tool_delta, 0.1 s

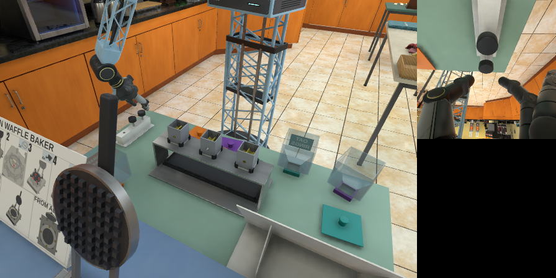R -324 598 1042, 26 85 46, -88 0 48, 52, tips 0 -39 176, 30 123 158, 0 37 178, -30 125 157. Camera 732, 1 61 79, 100 -2 0

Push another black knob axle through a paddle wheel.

R511497516500500500501t500500500i500502499m500499500r500500501
